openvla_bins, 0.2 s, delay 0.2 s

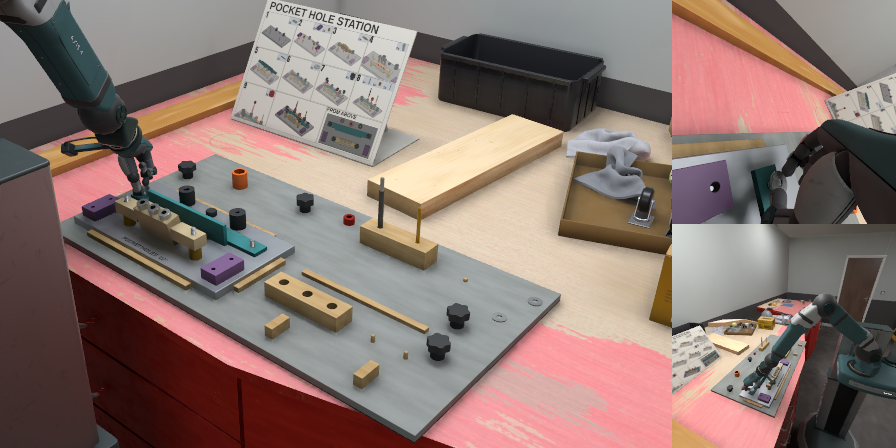R -363 -64 1564, 16 86 48, 7 -49 87, 8, tips 17 30 107, 18 63 108, 6 44 65. Base. Camera 779, 1 -87 -50

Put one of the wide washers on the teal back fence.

128 128 128 128 128 128 0 128 128 128 128 128 128 128 128 128 128 128 128
